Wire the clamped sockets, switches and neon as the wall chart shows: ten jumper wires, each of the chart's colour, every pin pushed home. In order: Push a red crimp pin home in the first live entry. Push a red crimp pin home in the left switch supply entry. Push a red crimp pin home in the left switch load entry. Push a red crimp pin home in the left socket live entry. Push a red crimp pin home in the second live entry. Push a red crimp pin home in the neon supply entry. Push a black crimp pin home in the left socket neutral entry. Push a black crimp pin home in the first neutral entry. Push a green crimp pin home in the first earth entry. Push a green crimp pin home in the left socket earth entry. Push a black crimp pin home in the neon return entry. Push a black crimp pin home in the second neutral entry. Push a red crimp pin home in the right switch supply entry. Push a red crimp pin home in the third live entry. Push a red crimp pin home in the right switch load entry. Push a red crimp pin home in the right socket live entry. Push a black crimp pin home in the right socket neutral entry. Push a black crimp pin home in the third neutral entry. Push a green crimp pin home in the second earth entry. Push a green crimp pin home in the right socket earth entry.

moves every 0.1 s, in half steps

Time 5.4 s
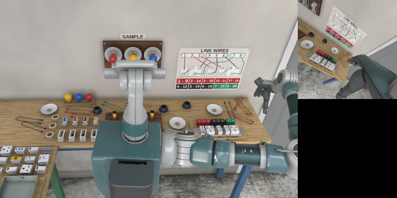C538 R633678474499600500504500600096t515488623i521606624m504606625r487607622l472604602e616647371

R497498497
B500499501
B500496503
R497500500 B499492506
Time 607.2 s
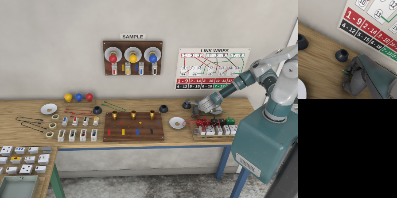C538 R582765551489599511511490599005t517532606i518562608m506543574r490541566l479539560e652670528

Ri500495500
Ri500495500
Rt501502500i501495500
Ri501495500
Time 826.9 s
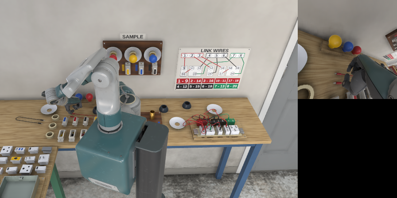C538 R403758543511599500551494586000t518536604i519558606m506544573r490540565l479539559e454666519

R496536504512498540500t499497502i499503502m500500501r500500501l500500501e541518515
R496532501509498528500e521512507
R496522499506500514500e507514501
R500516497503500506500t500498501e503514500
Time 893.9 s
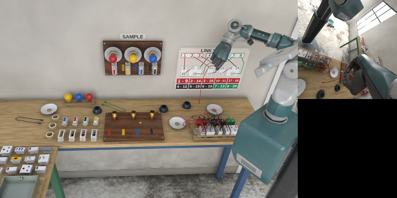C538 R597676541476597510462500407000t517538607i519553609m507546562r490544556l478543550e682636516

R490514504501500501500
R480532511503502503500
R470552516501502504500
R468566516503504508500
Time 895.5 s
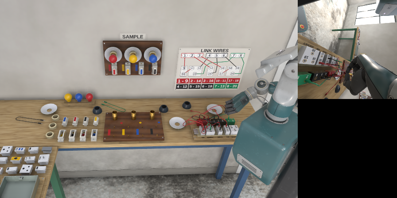C538 R614729514436567538449500414000t517538607i519552609m507545562r490544555l478543550e722671482

R522574449513504521500e525492452
R512568462510504515500e508498480
R507552476507502510500e500500497
R503534486504500507500e499500504
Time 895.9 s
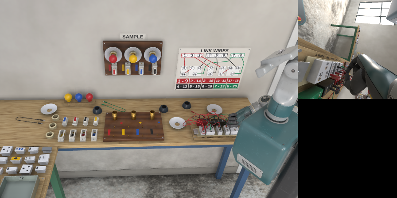C538 R617741507431557544446500416000t517538607i519552609m507545562r490544555l478543551e724670476

R500518492503500503500e497500506
R499506496501500501500
hold
hold
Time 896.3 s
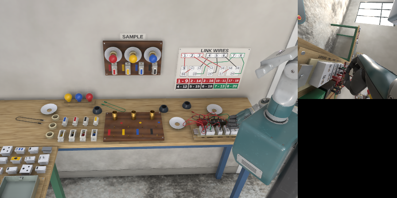C538 R617742507430556544446500416000t517538607i519552609m507545562r490544555l478543551e724670476

hold
hold
hold
hold
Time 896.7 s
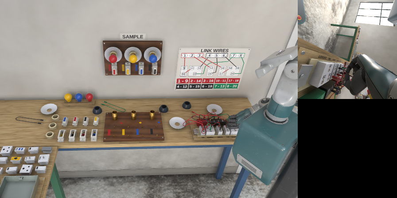C538 R617742507430556544447500415000t517538607i519552609m507545562r490544555l478543551e724670476

hold
R497500500
R496500501
hold
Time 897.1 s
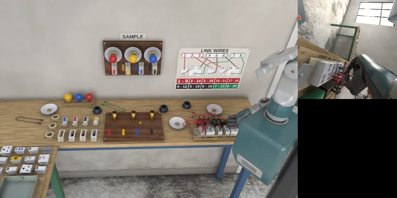C538 R617742507430556544447500415000t517538607i519552609m507545562r490544555l478543551e724670477

hold
hold
hold
hold
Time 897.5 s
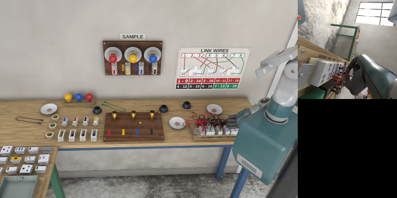C538 R617742507430556544447500415000t517538607i519552609m507545562r490544555l478543551e724670477

hold
hold
hold
hold
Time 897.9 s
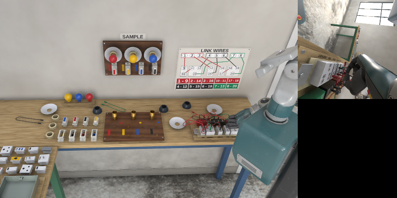C538 R617742507430556544447500415000t517538607i519552609m507545562r490544555l478543551e724670477

hold
hold
hold
hold
hold
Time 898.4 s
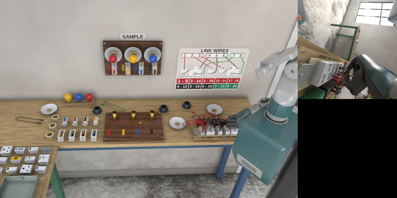C538 R617742507430556544447500415000t517538607i519552609m507545562r490544555l478543551e724670477

hold
hold
hold
hold
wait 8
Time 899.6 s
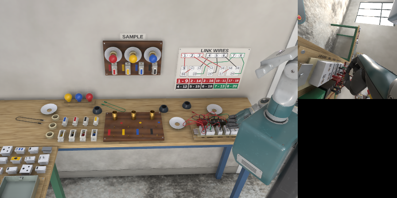C538 R617742507430556544447500415000t517538607i519552609m507545562r490544555l478543551e724670477

hold
hold
hold
hold
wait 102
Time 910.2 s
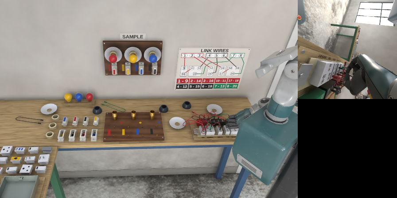C538 R617742507430556544447500415000t517538607i519552609m507545562r490544555l478543551e724670477

hold
hold
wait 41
R499502496504500507500e501508493
R503504494509500514500e506512483
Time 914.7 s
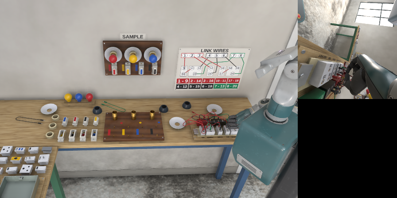C538 R617743507428553545447500415000t517538607i519552609m507545562r490544555l478543551e724671477

R504506493513500521500e504518482
R504506493514500525500e499498504
R506508491516500527500e488474535
R506512494517500525500e474464564
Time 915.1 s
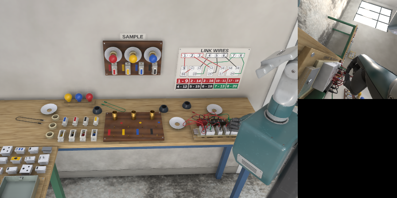C538 R618743505420534549447498415000t517538607i519552609m507545562r490544555l478543551e724670478

R503512497517500523500e468474567
R501512499513500518500e468490558
R501510499509502514500e473496544
R501510499506502508500e479500533
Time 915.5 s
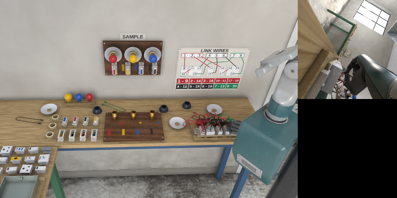C538 R618746506417520552446498416000t517538607i519552609m507545562r490544555l478543551e717666490

R501508499
R499504499
hold
hold
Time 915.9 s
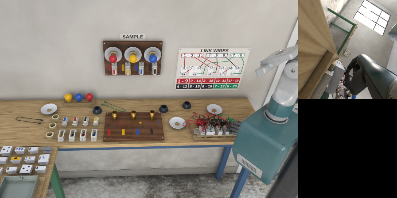C538 R618746506417519552446498416000t517538607i519552609m507545562r490544555l478543551e715667493

hold
hold
hold
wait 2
R497502497
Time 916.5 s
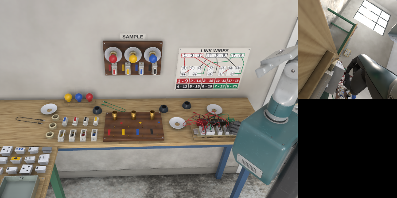C538 R618746506417519552446499416000t517538607i519552609m507545562r490544555l478543551e715667493

R497506497
R500510497
R500508497
Rt503518489i504483487m500500501r500499501l501499500
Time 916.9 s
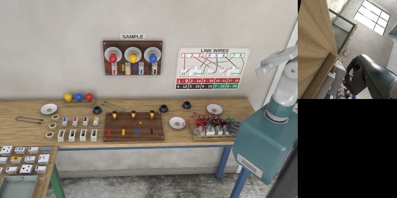C538 R618748505417519552446498416000t517538607i519552609m507545562r490544555l478543551e714667494

Rt503520486i504481484
Rt504523484i505478482
Rt505526480i506476478
R499504499t506528478i507474475
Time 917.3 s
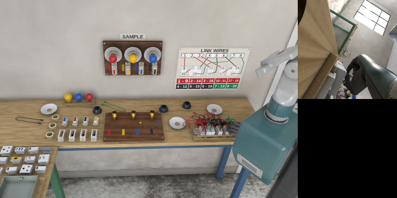C538 R618748506417519552446498416000t517538607i519552609m507545562r490543556l478542551e714667494

R499506499499500501500
R499506499
R500508497500500500500
hold
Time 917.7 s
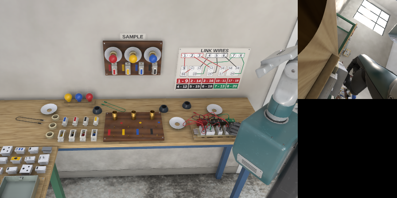C538 R618748506417518552446498416000t516539607i519553609m507545562r490543556l478542551e713667496

hold
hold
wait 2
R499504499
hold
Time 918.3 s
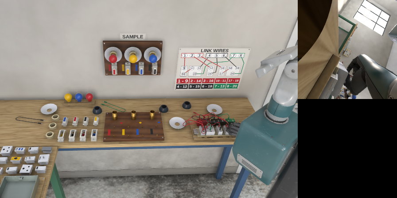C538 R618748505417518552446498416000t516539607i519553609m507545562r490543556l478542551e713667496

hold
hold
R499502499t506526479i507475477m500499501l500500501
R499500499499500499500t504517488i504485487m500499504r499500503l500500503
R499496499493500490500t502503497i501499496m499499508r500497505l501498507
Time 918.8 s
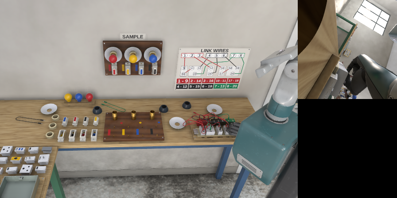C538 R618748505417520552446498416000t516539607i519553609m507544565r490543558l478541553e713667496

R499494499486498477500t501497499i499506498r500498508l500498504
R499488499477498466500t501496500i499506499l500499503
R499486499471498458500t501496500i499505500m500500502r500500504l500500502
R497488503471500455500t501498500i500502500m500500502r500500502
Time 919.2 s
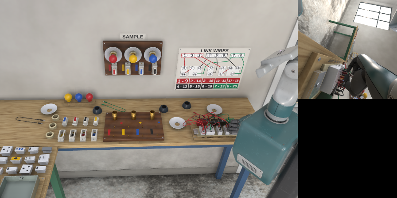C538 R619748505423544546447497415001t517535606i518559607m506544571r490541565l478540557e719664487

R497490506471500458500m500500502
R497492506474500461500t500501500i500499500m500500502l501500501
R496492501474498461500m500500502
R496492501473498462500
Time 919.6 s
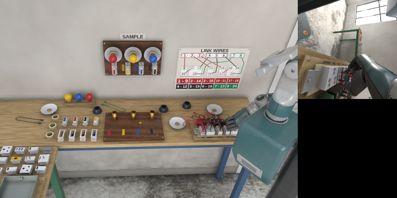C538 R619747506443576532447497415001t518535606i518559608m506544573r490541566l479540559e717659490

R494492500473498462500m500500501l500499501
R493494501470498456500
R494496503467498448500e466534545
R496496504467500448500e459546547
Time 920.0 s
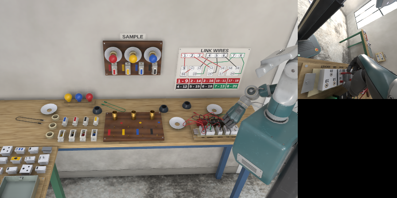C538 R619747506471595512448495415001t518536606i518559608m506544574r490540566l479539559e712663497

R496498504470500451500e458552543
R497498500476500462500e465554530
R497498497483500472500e477558514
R501500496489500483500
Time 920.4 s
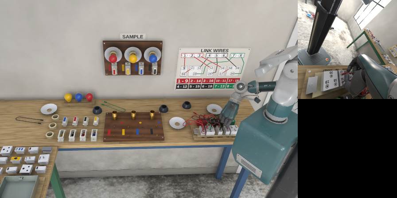C538 R619747506494600498447495415001t518536606i518559608m506544574r490540566l479539559e705674504

R500500497
hold
Rm500500501
hold
hold
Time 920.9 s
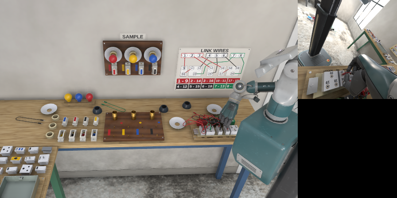C538 R620747506497600495447494416000t518536606i518559608m506543574r490540566l479539559e704677504

R499500496t499502500i500497500
R500504494t500504500i501495500
hold
Ri500495500
